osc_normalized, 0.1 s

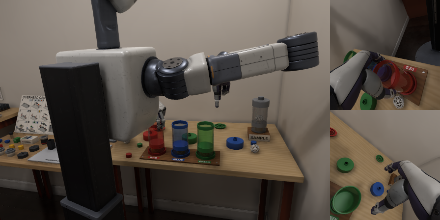R 505 -219 1094, 4 1 -100, 96 26 4, 96, tips 15 -12 123, 24 106 124, 7 107 125, -10 41 66, -22 40 60. L 384 60 978, 1 0 -100, 45 89 0, 72, tips 16 -4 124, 24 -90 126, 6 -90 125, -10 -43 56, -22 -41 51. Base. Camera -520 -517 1391, 83 47 -30, 48 -87 -5

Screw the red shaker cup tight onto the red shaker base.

[0.000, 0.000, 0.000, 0.000, 0.000, 0.000, -1.00, 0.000, 0.000, 0.000, 0.000, 0.000, 0.000, 0.000, 0.000, 0.000, 0.000, 0.000, 0.000, 0.000, 0.000, 0.000, -0.001, -0.003, -0.021, 0.003, -0.004, -0.238, -0.19, 0.000, 0.000, 0.000, 0.000, 0.000, 0.000, 0.000, 0.000, 0.000, 0.000, 0.000, 0.000, 0.000, 0.000, 0.000, 0.000, 0.000, 0.000]
